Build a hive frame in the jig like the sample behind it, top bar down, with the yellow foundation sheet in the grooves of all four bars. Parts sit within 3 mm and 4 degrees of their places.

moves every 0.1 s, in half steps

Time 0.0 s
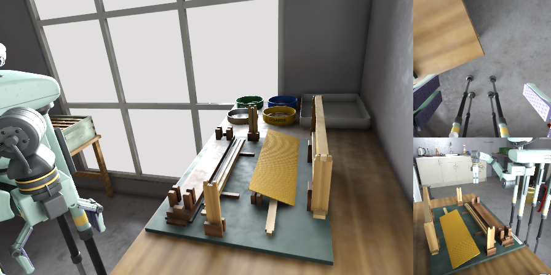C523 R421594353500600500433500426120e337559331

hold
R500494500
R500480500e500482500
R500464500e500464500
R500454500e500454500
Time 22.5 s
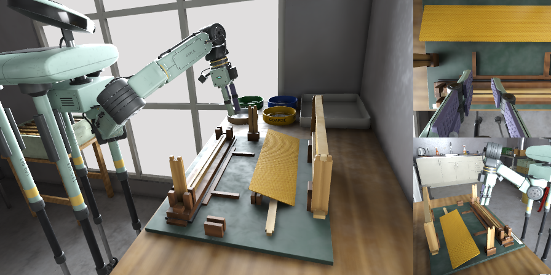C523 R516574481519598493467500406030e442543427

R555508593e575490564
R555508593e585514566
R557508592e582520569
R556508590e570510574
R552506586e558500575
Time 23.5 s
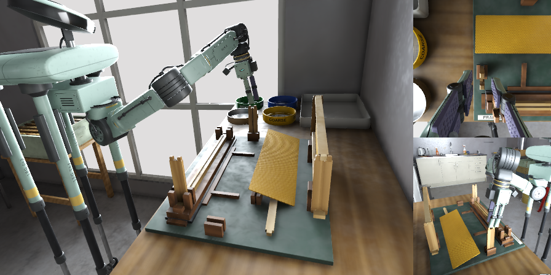C523 R537577516520598493467500406030e469544456

hold
hold
R501518499
R501536499
R501548499
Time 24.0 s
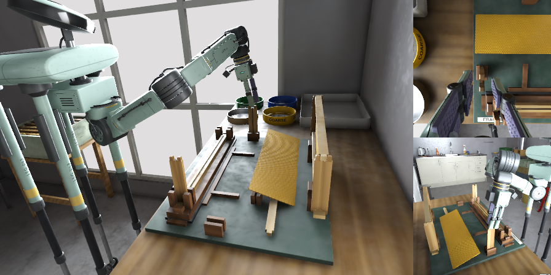C523 R537580516520598493467500405030e469546454

R500548500
R500546500e503516489
R500540500e502512490
R500526500
R500510500
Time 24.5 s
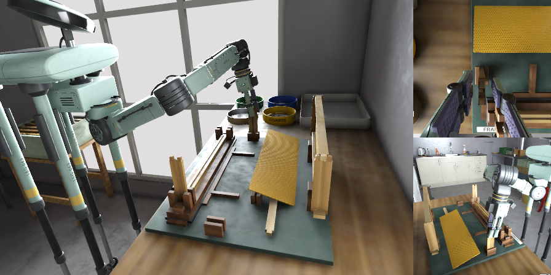C523 R537591516520598493467500406030e470551452

hold
R500498500500500500470
hold
R500500500
hold
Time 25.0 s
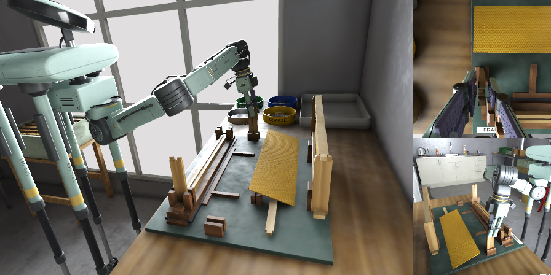C523 R537591516520598493467500406014e470551452

hold
hold
hold
hold
R499496501
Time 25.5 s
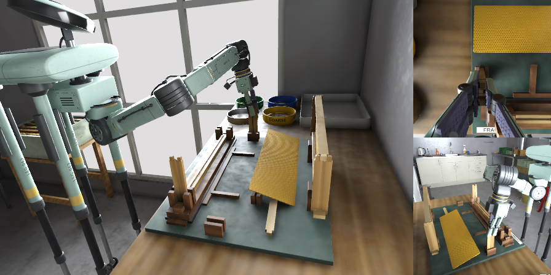C523 R537591516520598493467500406008e470551452

R491478502
R484454506
R473426509
R463412510e481454515
R443416503e470452500
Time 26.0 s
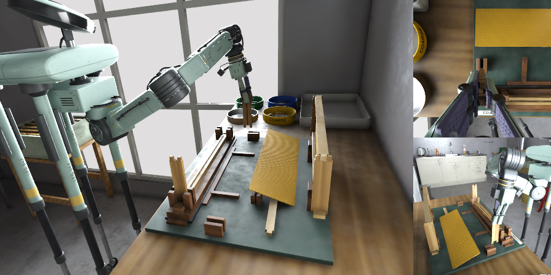C523 R531575518520598493467500405008e468544453

R425436493e463462480
R410468479e458480457
R405494470e454494444
R418508472e461502449
R440508479e472502463
